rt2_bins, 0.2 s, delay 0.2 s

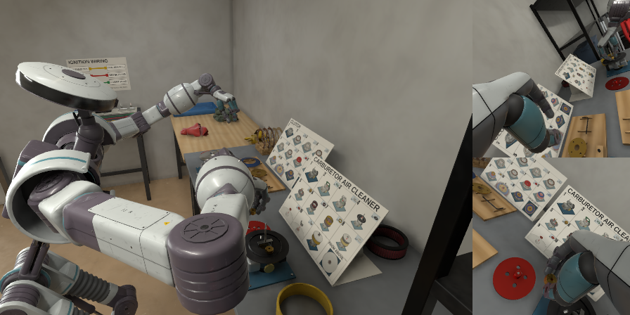R 615 -148 165, 3 0 -100, 99 16 3, 14, tips 21 41 153, 34 75 155, 9 75 154. L 748 447 308, 19 -34 -92, -44 81 -39, 12, tips 22 -35 153, 23 -81 155, 9 -54 92. Base. Camera 276 -925 774, 31 85 -43, 94 -35 -1

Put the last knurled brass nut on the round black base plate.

0 126 111 121 128 129 127 254 128 128 128 128 128 128 128 128 128 128 128 128 128 128 128 228 128 128 128 128 128 128 128 128 128 128 128 128
